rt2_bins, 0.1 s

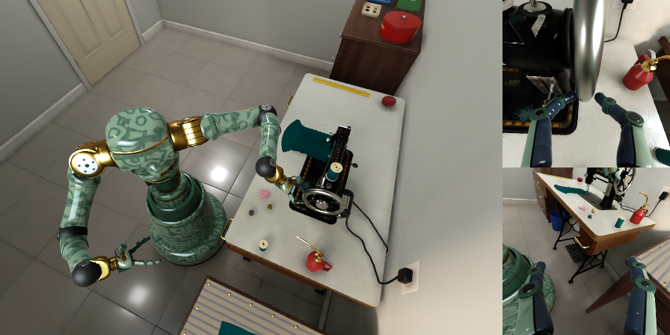R 373 -63 863, -13 92 -36, 93 24 27, 83, tips 0 -50 96, 0 49 97. L 399 438 901, 57 57 -59, 71 -71 0, 18, tips 0 14 96, 0 -15 96. Camera 680 128 1650, -51 22 -83, 37 93 2

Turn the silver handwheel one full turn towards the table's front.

0 128 128 128 128 128 128 0 128 128 128 128 128 128 128 128 128 128 128 128 158 128 128 128 128 128 128
